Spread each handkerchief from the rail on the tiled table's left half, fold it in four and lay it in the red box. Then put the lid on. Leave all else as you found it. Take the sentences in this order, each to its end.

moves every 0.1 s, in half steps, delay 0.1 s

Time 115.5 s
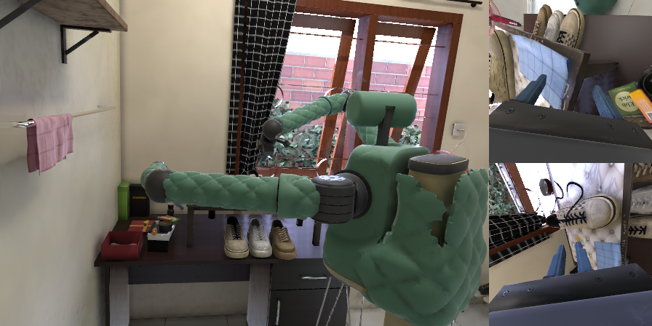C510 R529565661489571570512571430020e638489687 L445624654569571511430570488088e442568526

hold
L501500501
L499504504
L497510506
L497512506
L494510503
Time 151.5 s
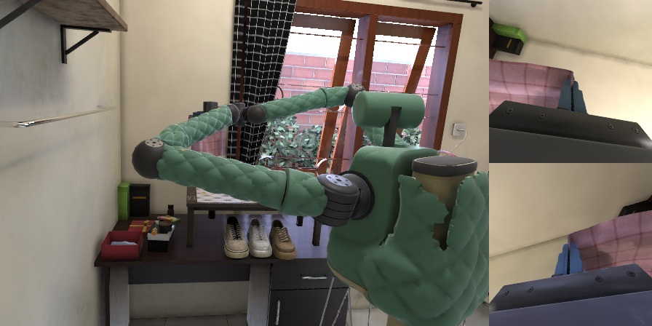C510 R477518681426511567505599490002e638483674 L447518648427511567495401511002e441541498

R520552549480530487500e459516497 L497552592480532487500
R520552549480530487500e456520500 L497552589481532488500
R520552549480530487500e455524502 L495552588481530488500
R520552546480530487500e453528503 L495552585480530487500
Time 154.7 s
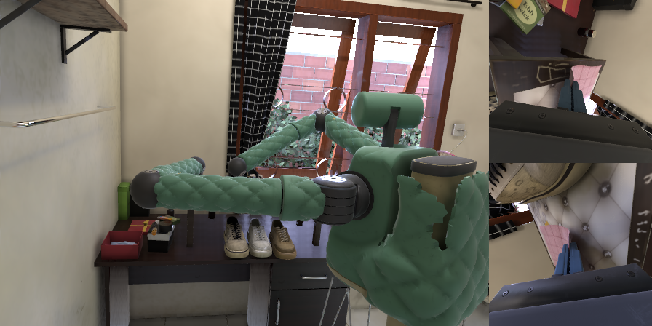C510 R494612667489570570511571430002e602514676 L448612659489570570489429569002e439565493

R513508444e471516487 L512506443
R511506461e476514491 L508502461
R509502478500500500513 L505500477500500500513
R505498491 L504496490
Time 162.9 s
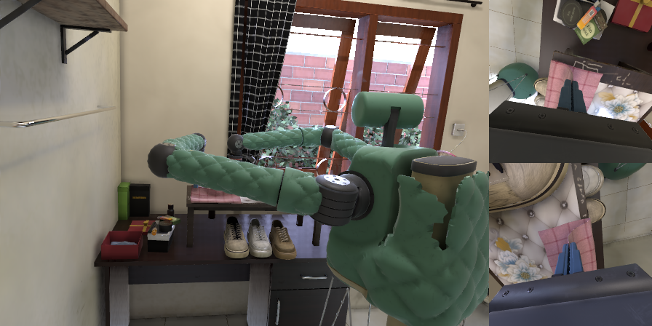C510 R496605662502600493516493402001e619535693 L450605655502600493484507598002e444547527

R495548553469500496500 L495548553469500496500
R497540538477500498500 L497540538476500500500
R500526524486500498500 L500526524486500501500
R502514513493500499518 L502516513492500500518
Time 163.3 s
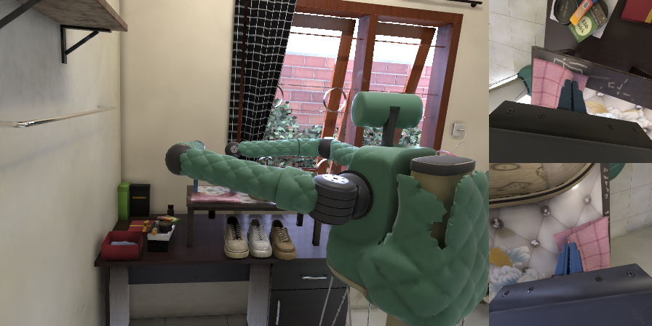C510 R495616674505596471516471406001e619552695 L449616666505596471485529594002e454551554

R502504504497500500500 L502504504
hold
hold
L501498501
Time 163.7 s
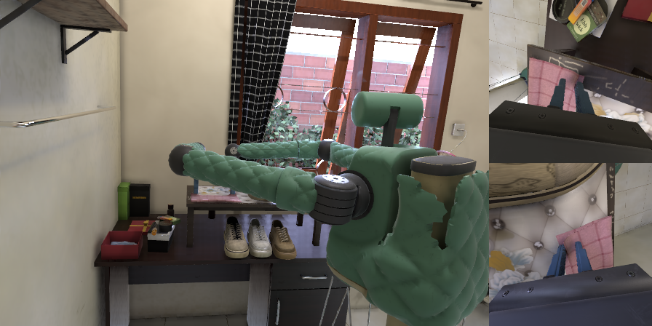C510 R495616675505595470515469406019e619553696 L449616667505595470485531594020e455551556

R502496507 L502498507
R501494514 L501496514
R500490524 L498494523500496500500
R500484530504502501500 L495492526499488499500
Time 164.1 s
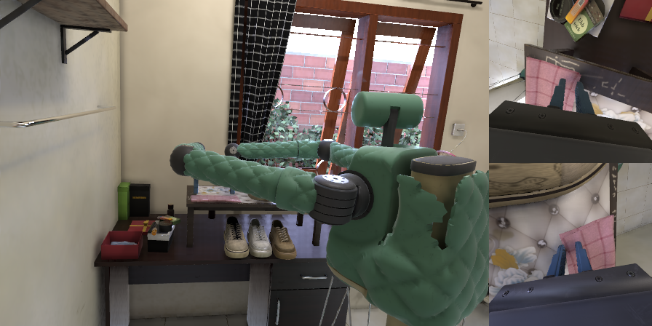C510 R495616677505595470516469406019e619553696 L448616669505595470485531594020e456552558

R502472527507502501500 L494490516499478499500
R508462518511500502500e490478493 L492488503497466497500e517514532
R512454508514500502500e496468496 L490486488497454497500e511512515
R514448499517500502500 L489486479497448494540
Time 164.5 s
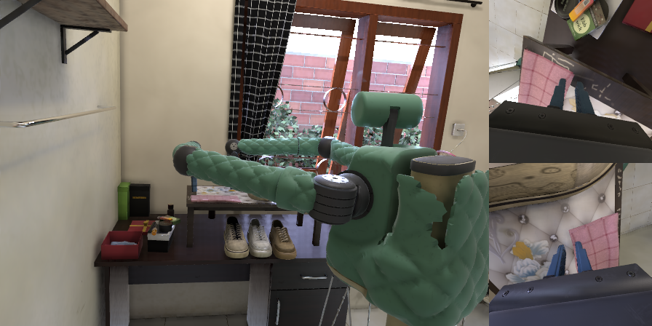C510 R495609682504597477515477404019e621547695 L446615672514594470463533587020e457552561

R515452495517500502500 L488488472497444494540
R513456495517500502500 L488492475497444494540
R514464497517500502500 L489492476495444493540e494516489
R514466497519500504500 L486492476495444493538
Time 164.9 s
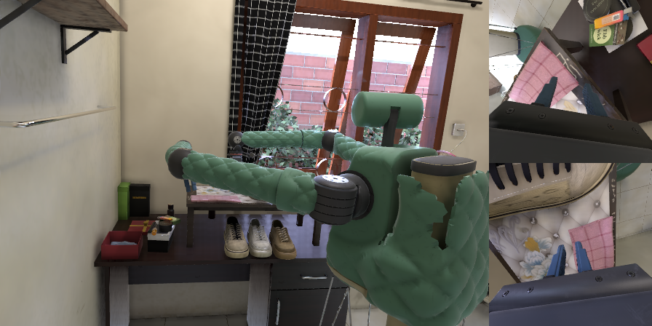C510 R497601682502599488515488402019e623541695 L443613667528593476436537567059e454554556

R517468496519500504500e501476496 L488488478496444496500
R517466496517500502500e500472494 L488490475496442496500
R515468495516500504500 L489490476497444494500
R515470495517500502500 L486492476495444493500
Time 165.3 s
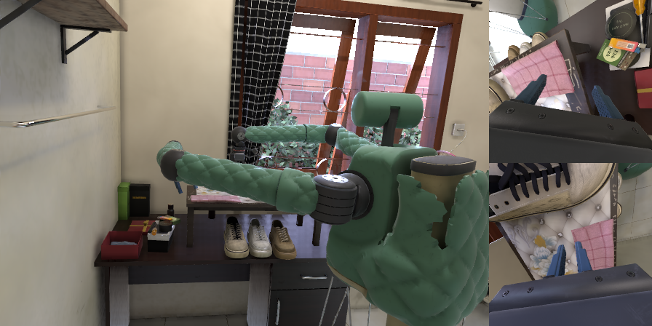C510 R500594681499600503515503401019e627531695 L440612661541591489414542529088e449555543

R517468496517500502500 L486492479495446493500
R520466494519500504500 L488494481497448492500
R529462486526498505500 L495502482498456490500e491518478
R539456476531500504500 L504508484498468487500
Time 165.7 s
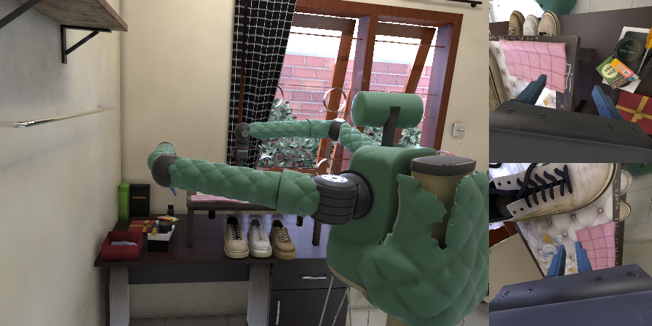C510 R503589680498599515515515402019e630526694 L437611658547588502412547498088e446557535

R554448465536500506500e519442485 L512516487501478484500
R563440458540500507500e523432481 L521524489502488480500
R570436453546500507500e523426475 L527532492502496477500
R570438450546500507500 L530532495505500477500
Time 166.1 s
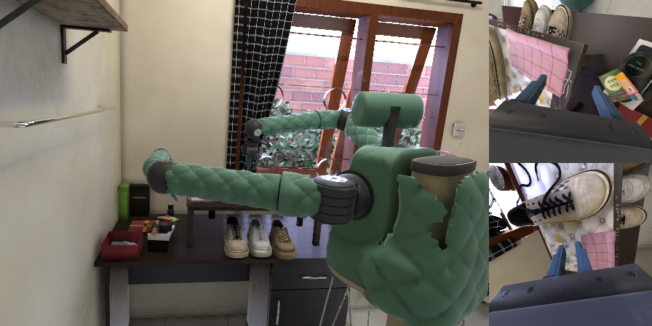C510 R515578672493591542514542411019e637512691 L439616655557582509419558486088e443561528

R565444454541500505500 L527528495505500480500
R556450460537500504500 L521526495504500481500
R543462471527502503500 L517516496502500486500
R528476482516502501500 L511508497501500493500
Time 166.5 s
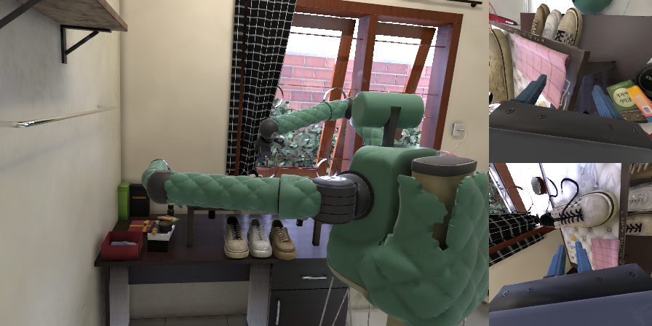C510 R527567663489574566512567427019e642498685 L444623654568572511429569488088e443569527

R515488492507500501500 L507502498500500497500
hold
L503496500
hold
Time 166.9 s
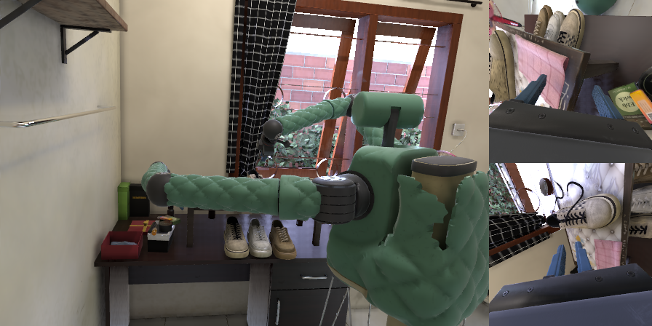C510 R529565662488571570511571430019e643494683 L445624654570571511430571488088e443571526

R503496497
hold
R503496497
R503496497
hold
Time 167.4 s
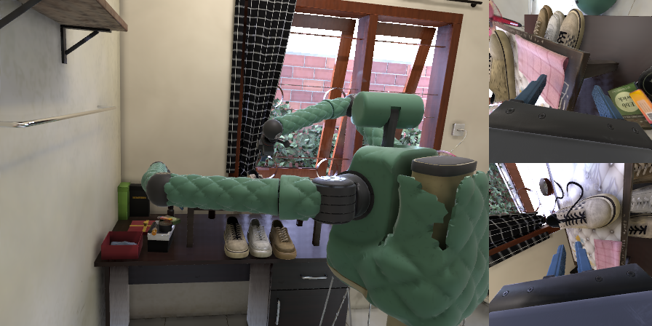C510 R529565661489571570511571430019e642494683 L445624654570571511430571488088e443571526

hold
hold
L504500501
L504504504
L505510507
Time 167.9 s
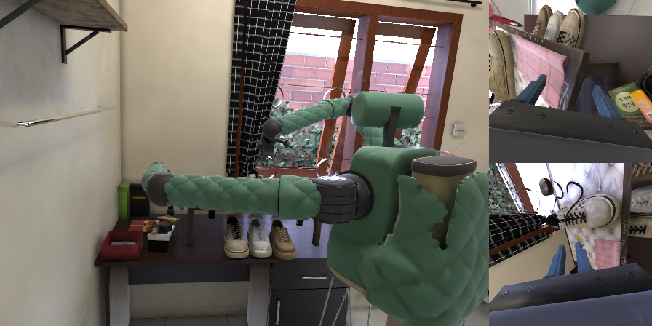C510 R529565661489571570511571430019e642494683 L445624654570571511430571488088e443571526

L505510507
L502510504
L496506502
L489502498
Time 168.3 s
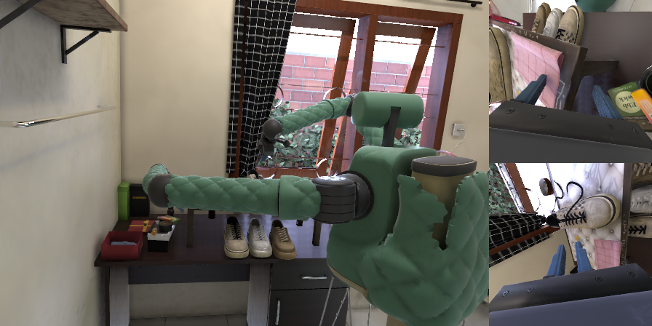C510 R529565661489571570511571430019e642494683 L444627656570571511430571488088e444573528

L480500495
L470500494e508504532
L466498493
L469498493
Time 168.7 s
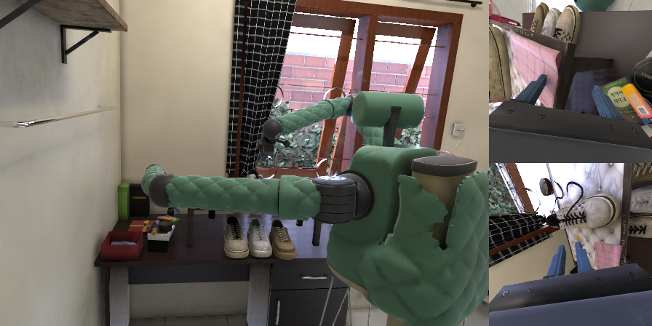C510 R529564661489571570511571430019e642494683 L439627655570570511431571488088e444573529

L476496494
L490492496
L506486500
L530478503
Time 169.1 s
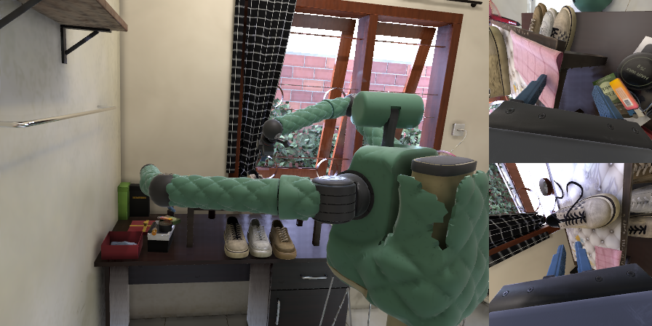C510 R529565661489571570511571430019e642494683 L435627654570570511431571488088e444573530

L548474507
L553468508e503494511
L546462507e503488511
L530454503e503488514
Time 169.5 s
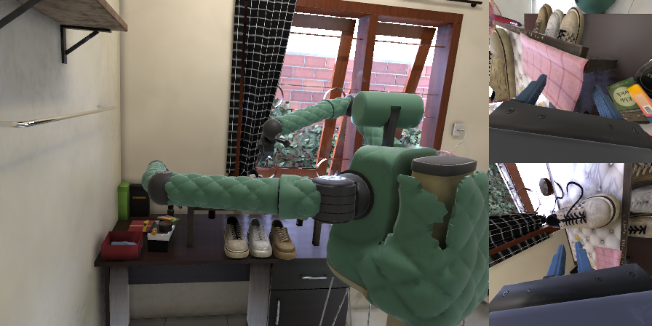C510 R529565661488571570511571430019e642494683 L444620656570571511430571488088e444569528

Re490504499 L516454501e504490520
L507458501
L506468500500502500460
L501482499500502500460
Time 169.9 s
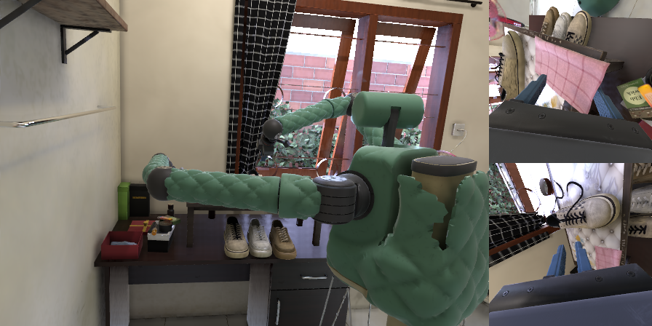C510 R529565661489571570511571430019e642493683 L446613656570571511430571489086e443566527

L500492500500500500460
L497500500500500500460
L494506497500500500460
L491508498500500500475
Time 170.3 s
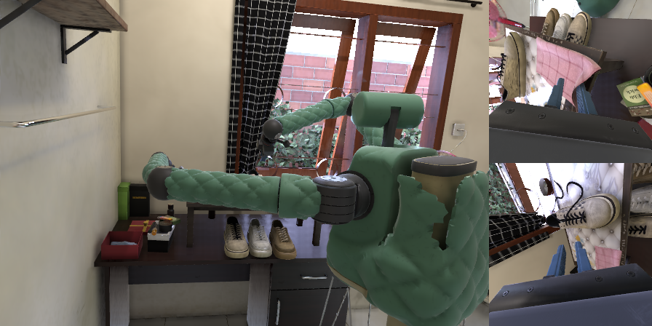C510 R529565661489571570511571430019e642493683 L445613656570571511430571489014e443566528

L490510496
L494506497
L497504497
hold
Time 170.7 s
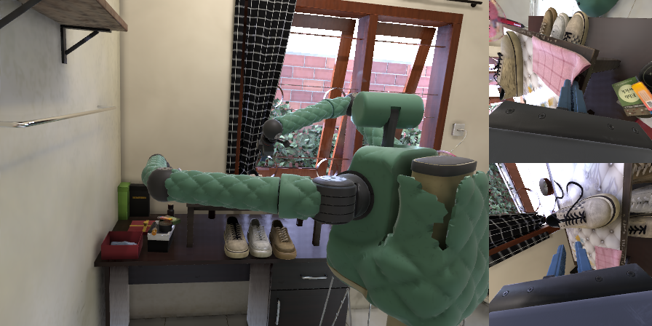C510 R529565661489571570511571430019e642493683 L443615655570571511430571489002e444567528

hold
L503496500
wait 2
L508488500500500506500
L516478501499500510500
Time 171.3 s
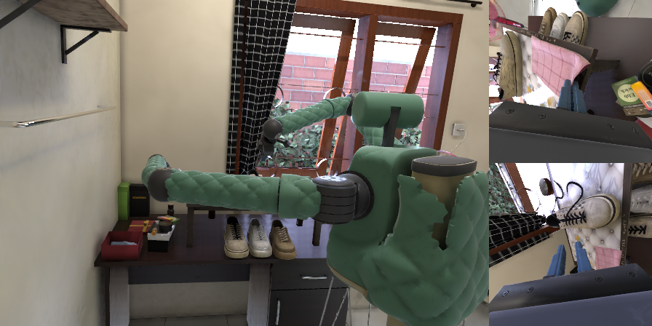C510 R529565661489571570511571430019e642493683 L443615655570571511430571489002e444568528

Re489510503 L530460503498500520500e502466513
L541448505495500528500e503452514
L553438508493500537500e506438520
L563442509493500543500e509434522
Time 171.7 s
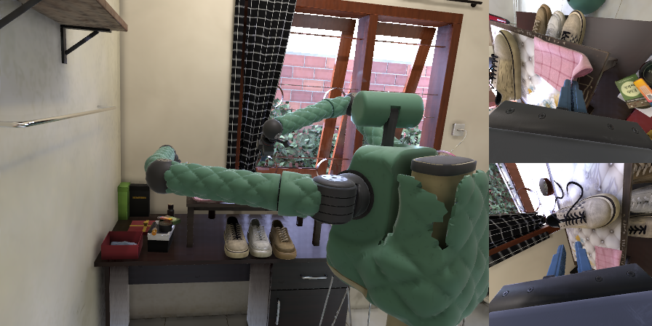C510 R529564661489571570511571430019e642493683 L449607656557581509420558487002e443560526

L571456508492500550500e514432526
L574470511491500551500e519434539
L580490511491500551500e522442550
L578508510492500550500e525450556
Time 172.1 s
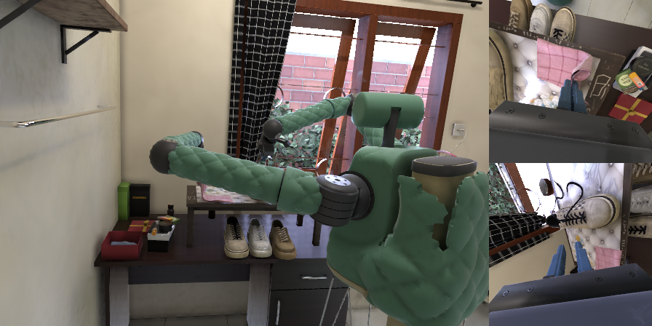C510 R529564661489571570511571430019e642494683 L464599659525597504404525485002e445544529

L580528511492500550500
L577538511492500547500
L568544509493500540500
L558542508494500536500
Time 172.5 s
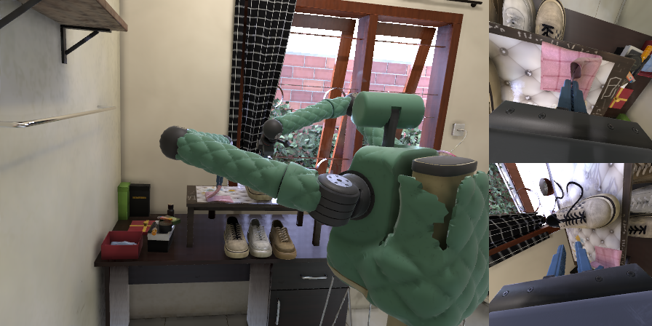C510 R529565661489571570511571430019e642493683 L480606661490600498402490484002e451534540

L547540505495500528500e531492567
L535532503498500520500
L523522502499500513500
L514512499499500507518
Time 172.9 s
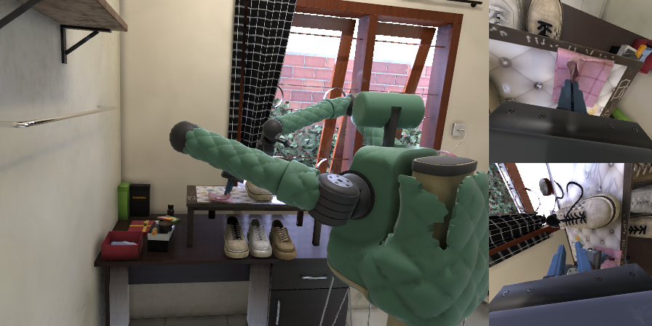C510 R529565661488571570511571430019e642493683 L488615662472596495405471484002e456530551

L507504498
hold
hold
hold
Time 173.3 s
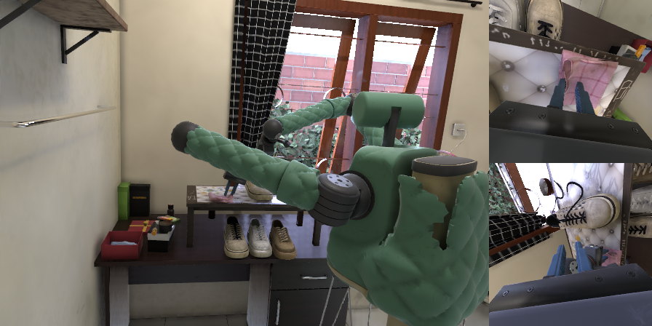C510 R529565661489571570511571430019e642493683 L489616662470595495406469485020e457530553

L508494500
L514492499500500497500
L520486499502494491500
L518478495504486487500
L517468488506476481500
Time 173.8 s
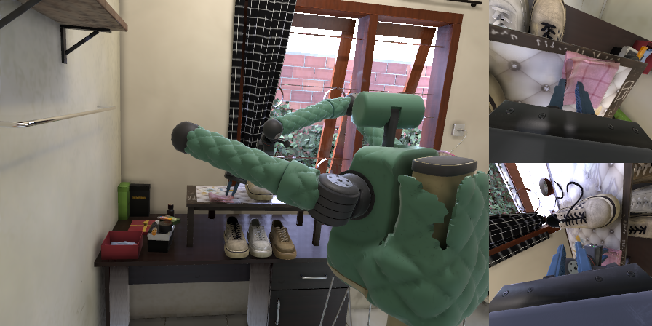C510 R529565661488571570511571430019e642493683 L492615663473596495406472483020e457531553

L509464481510466477500e483512471
L502462477512458475500
L496464475513454474540
L493472472517452475540
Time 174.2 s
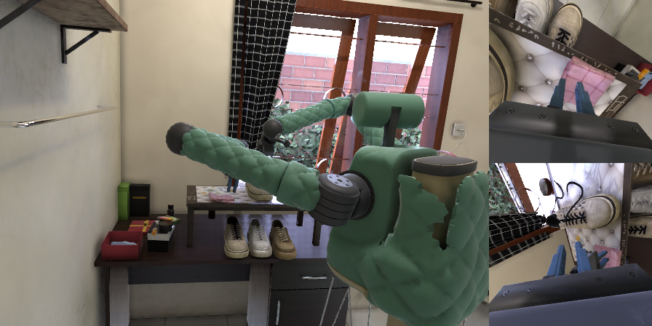C510 R529565661488571570511571430019e642493683 L493608659489599497409488460020e453531545

L493486472522452479540e472524436
L495498473525452482540e473524432
L498506473526452486535
L496510472528452488500
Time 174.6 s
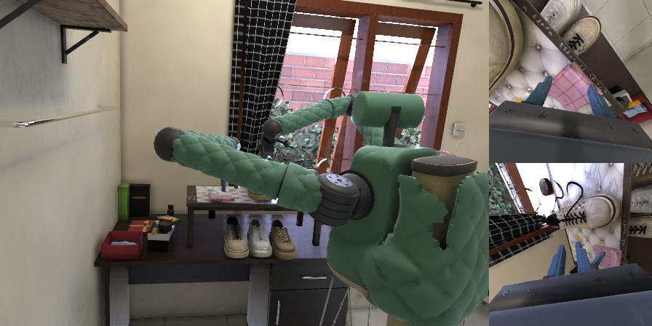C510 R529565661489571570511571430019e642493683 L492605654503599511429510430075e447535530

L495510473529452486500
L493510472529450486500
L493510472529450489500e486526433
L493510472529452489500
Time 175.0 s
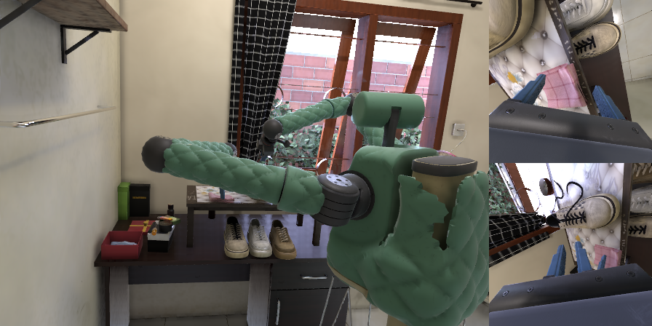C510 R529565661489571570511571430019e642493683 L490608647504593536464535413092e442541509

L492510473528452488500
L492510476528454488500
L491514483529458489500
L491522498527468492500
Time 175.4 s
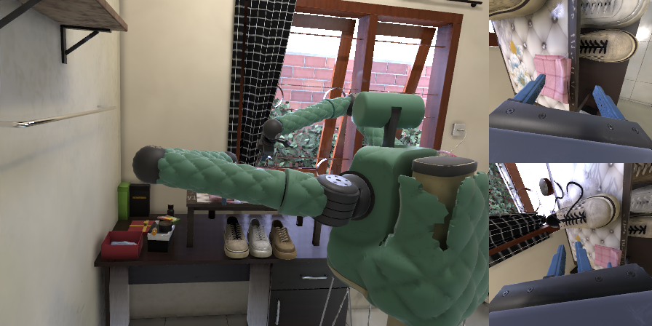C510 R529565661488571570511571430019e642494683 L488611642497585553495553415092e441547498

L493530513522478496500e496538499
L494536527520488499500
L497536535516494501500
L498526528510498501500
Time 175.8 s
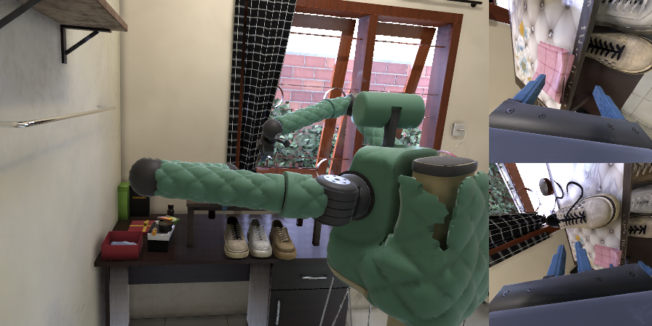C510 R529565661489571570511571430019e642494683 L485617645490575566511566426092e440555496

L501514517507500501500
L502504507
hold
hold
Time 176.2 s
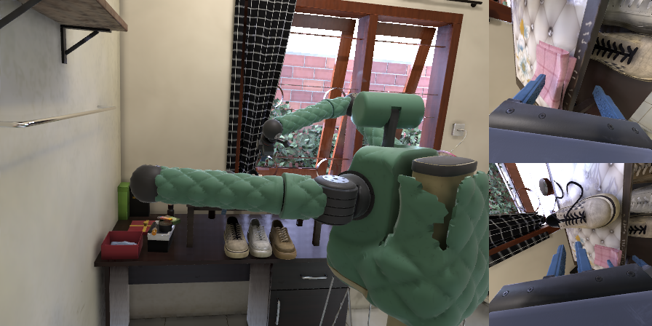C510 R529565661489571570511571430019e642494683 L485622649489571569512570430092e439559498

hold
hold
hold
hold
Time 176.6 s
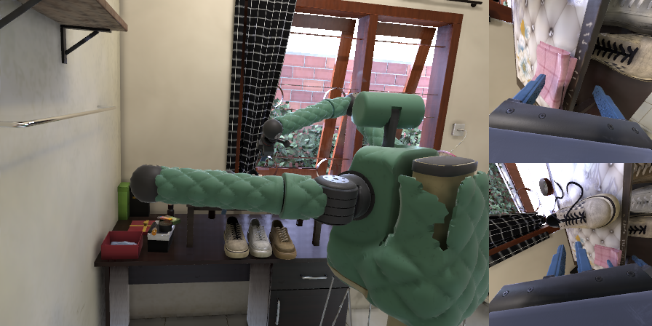C510 R529565661489571570511571430019e642494683 L485622649489571569511570430092e439559498

L503498500
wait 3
L503502503
L506508505
L506516508
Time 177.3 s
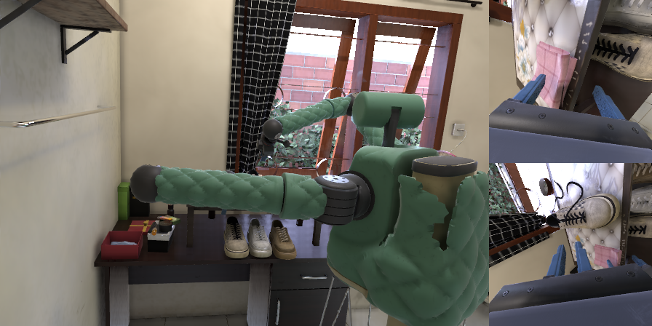C510 R529565661489571570511571430019e642494683 L485622649489571569511570430092e439560498

L505518507e501510520
L504516504e501508517
L506510500e500510511
L505506491e500508503
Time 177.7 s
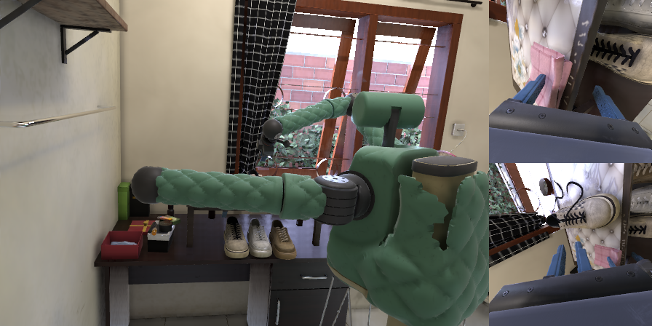C510 R529565661489571570511571430019e642493683 L485626651489571569511570430092e440561501

L506502481e498504490
L506498470
L508498464
L510500463500500500500
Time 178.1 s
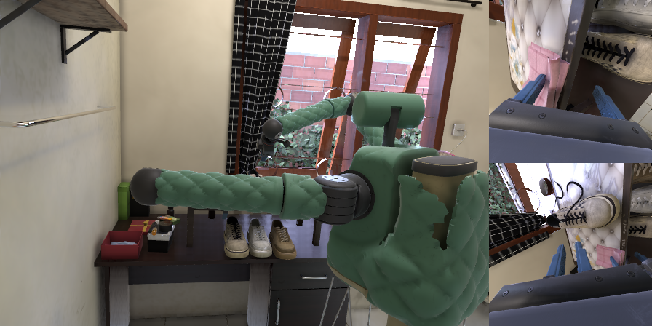C510 R529565661488571570511571430019e642493683 L486627646489571570511570430092e439562496

L508498464
L509496470
L506494479
L503488500e500490508
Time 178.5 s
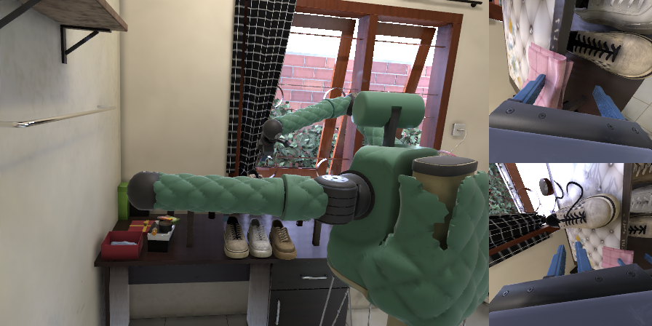C510 R529565661489571570511571430019e642493683 L487627639489571570512571430092e439563490

L501482520
L497480541
L494476551
L495468547
